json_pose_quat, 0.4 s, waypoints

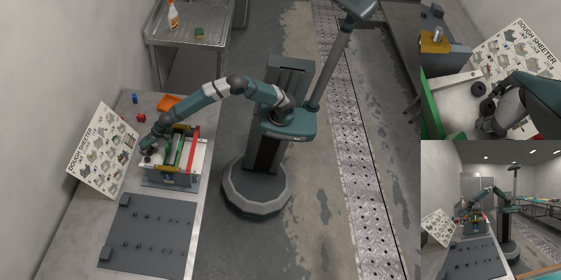R 393 -633 119, -2 0 -100, 47 -88 0, 29, tips 15 16 124, 16 78 125, 7 43 71. Base. Camera 1114 -198 1305, -59 -10 -80, -19 98 2
{"arm": {"position": [0.393, -0.633, 0.119], "rotation": [0.000, -0.970, -0.241, 0.009], "gripper": 0.029, "thumb": [0.015, 0.016, 0.124], "index": [0.016, 0.078, 0.125], "middle": [0.007, 0.043, 0.071]}, "base": [0.000, 0.000, 0.000]}

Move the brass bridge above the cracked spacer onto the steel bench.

{"arm": {"position": [0.393, -0.633, 0.138], "rotation": [-0.009, -0.967, -0.254, 0.020], "gripper": 0.030, "thumb": [0.014, 0.015, 0.124], "middle": [0.006, 0.043, 0.073]}}
